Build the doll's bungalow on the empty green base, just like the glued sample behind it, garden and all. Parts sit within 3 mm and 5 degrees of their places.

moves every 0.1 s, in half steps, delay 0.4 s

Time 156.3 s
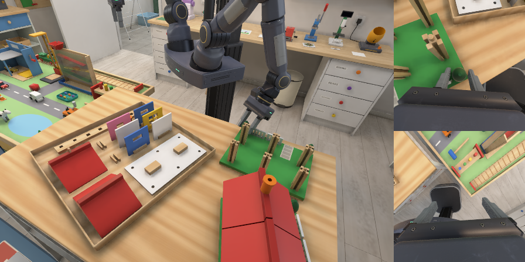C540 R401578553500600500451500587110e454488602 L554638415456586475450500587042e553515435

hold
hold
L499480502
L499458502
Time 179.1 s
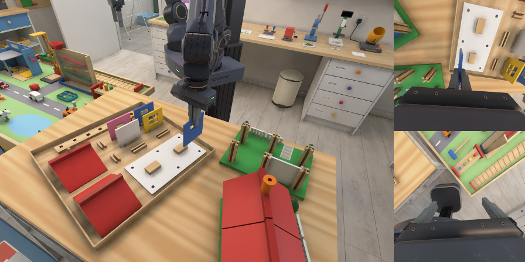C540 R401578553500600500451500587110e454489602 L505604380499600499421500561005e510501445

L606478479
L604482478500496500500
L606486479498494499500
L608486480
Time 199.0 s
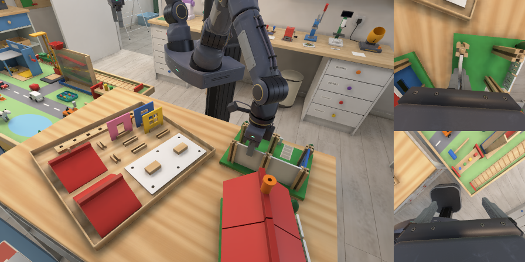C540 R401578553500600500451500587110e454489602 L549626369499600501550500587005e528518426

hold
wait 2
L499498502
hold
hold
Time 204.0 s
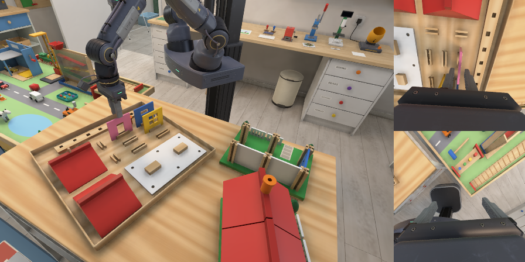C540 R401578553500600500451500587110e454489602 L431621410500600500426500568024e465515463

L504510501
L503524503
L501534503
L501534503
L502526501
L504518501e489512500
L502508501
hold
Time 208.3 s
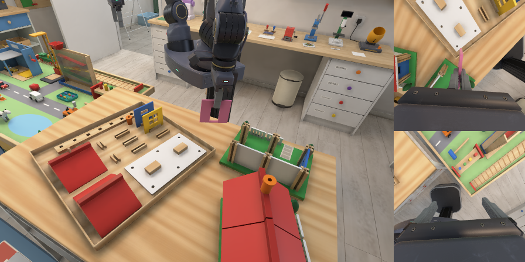C540 R401578553500600500451500587110e454488602 L523595392496600501496499600005e522492456

L612490479500530500500
L612490479500530500500
L612490479497528501500
L608490480497526501500
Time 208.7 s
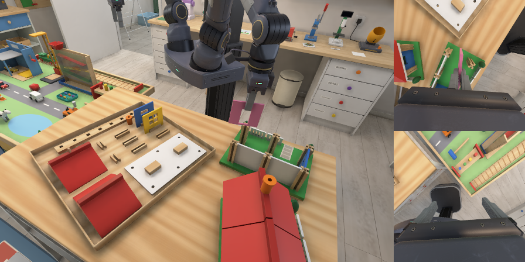C540 R401578553500600500451500587110e454489602 L547593387496600501517500599005e525496450

L595496484500524500500
L574514489500518500500
L545534493498510499500
L522536499498506499500
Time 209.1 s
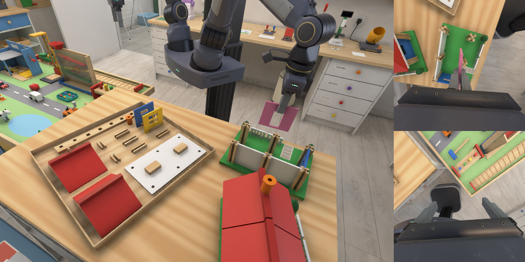C540 R401578553500600500451500587110e454489602 L571592382496600502538500593005e531504439

L506528502
L499512502
L499502502
hold
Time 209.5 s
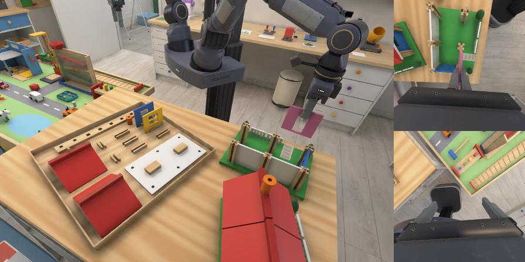C540 R401578553500600500451500587110e454489602 L587595379496600502549500587005e538513432

hold
hold
L499498504
hold
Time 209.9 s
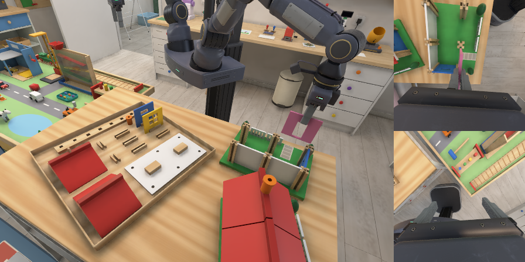C540 R401578553500600500451500587110e454489602 L588599379496600502551500586005e539514431

L499496504
hold
hold
hold
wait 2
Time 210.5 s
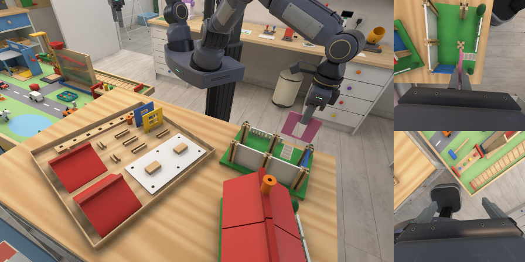C540 R401578553500600500451500587110e454489602 L587599379496600502551500586005e539514431

hold
L499506502501500503500
L499514504e498512489
L499516504
L499512502
L499508502
L499508502
L501506503
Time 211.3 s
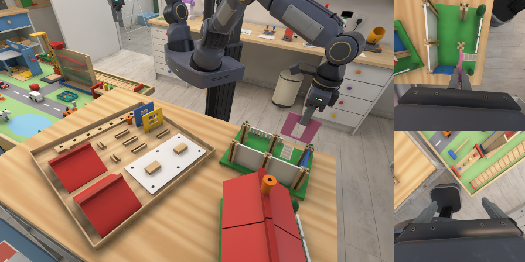C540 R401578553500600500451500587110e454489602 L587600379495600503550500586005e539515430

L504504501
L502502501
L499502502499500497500
L499504504498500495500
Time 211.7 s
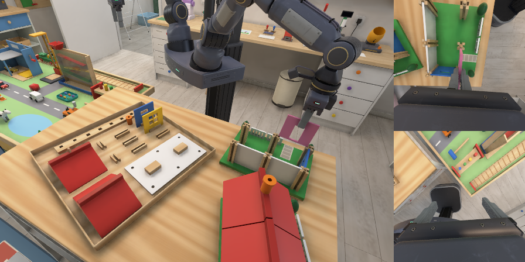C540 R401578553500600500451500587110e454488602 L587603379495600503551500586005e538516429

L496506505496500494500
hold
L499500504499500497500
hold
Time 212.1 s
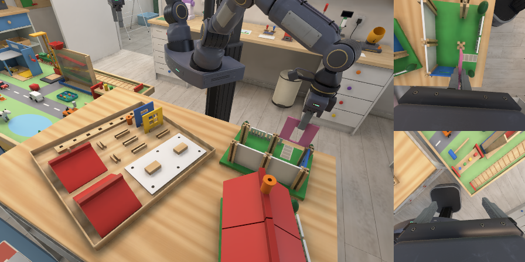C540 R401578553500600500451500587110e454488602 L587604379495600503550500586005e538517429

hold
L501514503
L501534503
L501554503
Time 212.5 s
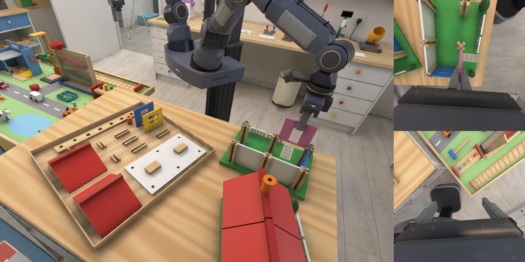C540 R401578553500600500451500587110e454488602 L587605379498600501550500586005e537515429

L499566502
L499564502
L501556503
L499540502
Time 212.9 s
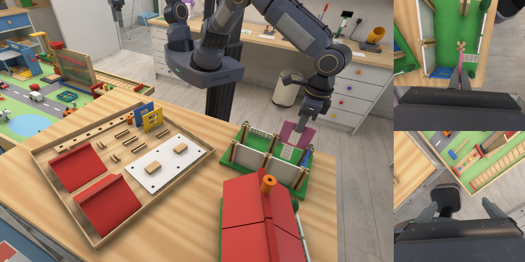C540 R401578553500600500451500587110e454488602 L587609379499600501550500586005e537517428

L499524502e511508498
L501510503
L501502503
hold
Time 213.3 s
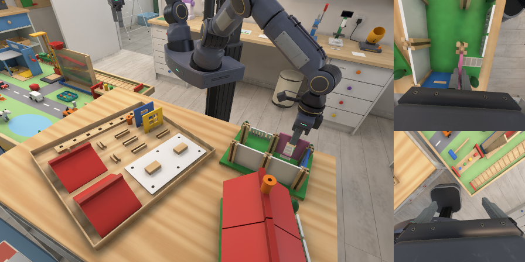C540 R401578553500600500451500587110e454488602 L587623379498600501551500586005e539523424

hold
L501502503500500500519
hold
hold
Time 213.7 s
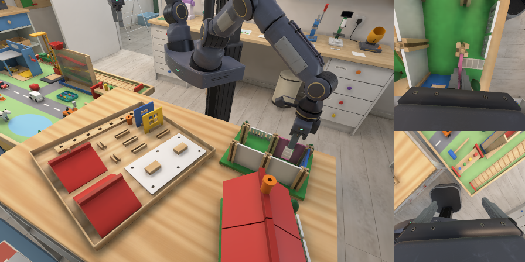C540 R401578553500600500451500587110e454488602 L587626379498600501550500586005e541524424

hold
hold
hold
hold
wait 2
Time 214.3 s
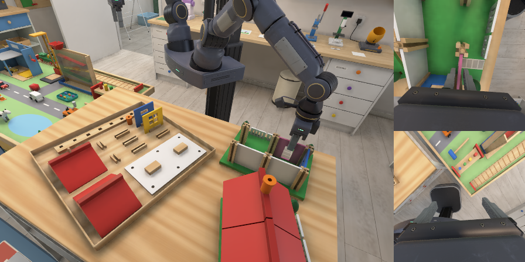C540 R401578553500600500451500587110e454489602 L587626379498600501550500586024e541524424

L499476502
L496456505
L476444513500494500500
L450446520500486500500
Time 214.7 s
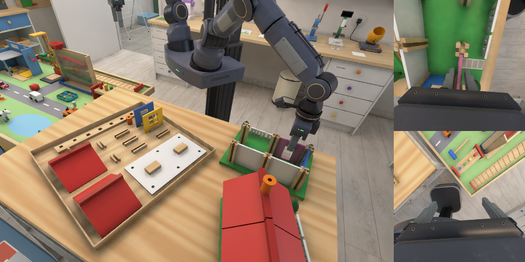C540 R401578553500600500451500587110e454489602 L587626379498600501550500586024e541524424

L423464531500478500500
L405484540500472500500
L397496543500470500500
L397498543500470500500
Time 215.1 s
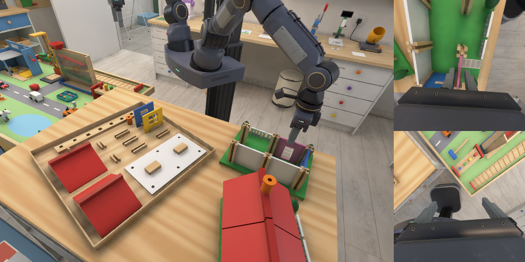C540 R401578553500600500451500587110e454489602 L583618381498600501548500588024e539519427

L394500544500470500500e454460543
L392500544500468500500
L395498542500470500500
L397498543502470501500
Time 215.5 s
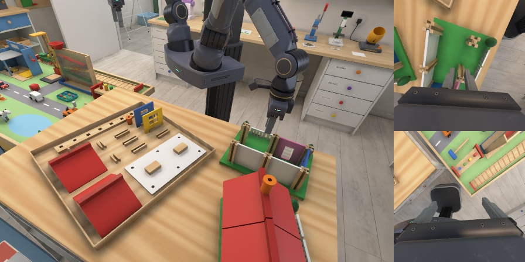C540 R401578553500600500451500587110e454489602 L563615388499600500529500596024e529507436

L397498543502470501500
L393500542500468500500
L393500542500468500500
L392500544500470500500e452488533
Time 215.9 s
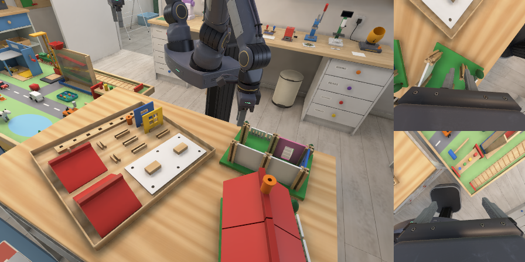C540 R401578553500600500451500587110e454488602 L540615397499600499507501600024e521499445

L394498544500470500500e445492533
L392498544502468501500e442496536
L395500542502468501500e440500536
L395500542500470500500e437502539
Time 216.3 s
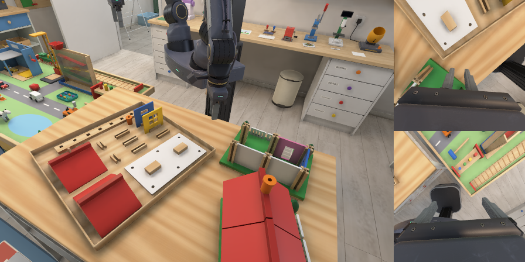C540 R401578553500600500451500587110e454488602 L517615406499600499484500599024e514495453

L397498543499470502500e435504542
L394500544499470502500
L395500542500470500500
L395500542502470501500
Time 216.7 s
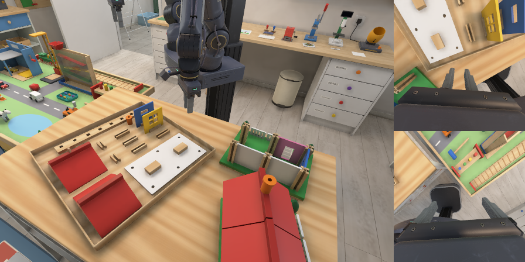C540 R401578553500600500451500587110e454489602 L494615415500600500462500592024e501494461

L400498540502470501500
L408500537499472502500
L427510531499478502500
L447520523500486500500
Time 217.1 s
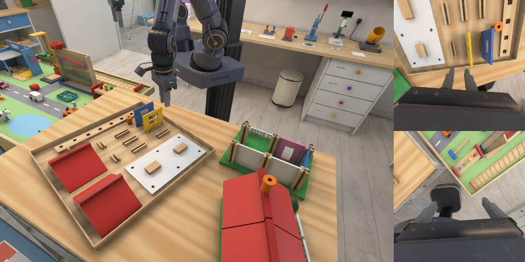C540 R401578553500600500451500587110e454488602 L472615424500600499442501582024e487495471

L472524511502492501500e468524507
L490524505e479518499
L500514500e491508495
Le497502497
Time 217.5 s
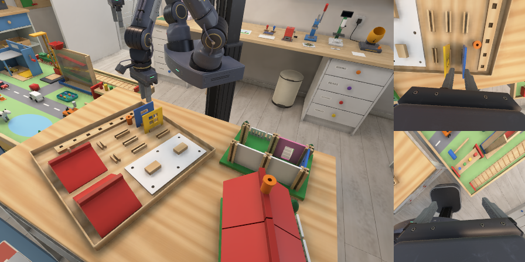C540 R401578553500600500451500587110e454488602 L453617431500600499428501570024e475500480

hold
hold
hold
hold
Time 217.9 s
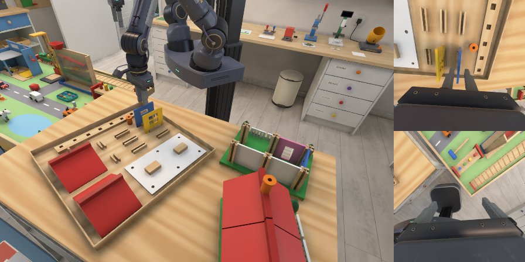C540 R401578553500600500451500587110e454489602 L451621432500600500427500568024e470504481

L504500499
hold
hold
hold
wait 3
